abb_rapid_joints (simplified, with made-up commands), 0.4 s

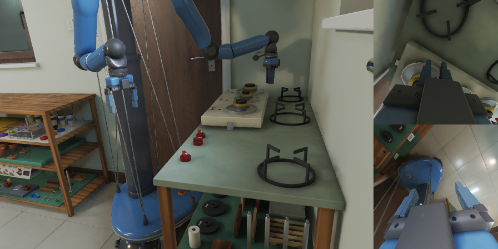R joints 2 -36 141 0 -105 -2, 215 -220 129, 0 0 -100, 0 -100 0, 94. L joints 50 20 84 0 -104 1, 389 580 113, 0 0 -100, 77 -64 0, 24. Torso joints 738. Base. Camera 1141 -713 384, -71 63 -32, 68 73 -7
T_ROB_R: MoveAbsJ [1.9,-35.6,140.7,0.0,-105.0,-1.9], v10, fine, tool0;
T_ROB_R: g_MoveTo 94.0;
T_ROB_L: MoveAbsJ [49.7,20.4,83.6,-0.1,-104.2,0.7], v10, fine, tool0;
T_ROB_L: g_MoveTo 24.1;
Set_torso [737.9];
Set_base [0.0,0.0,0.0];

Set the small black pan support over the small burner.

T_ROB_L: MoveAbsJ [48.1,27.8,70.9,-0.2,-98.4,19.2], v150, fine, tool0;
Set_base [0.0,0.2,0.0];
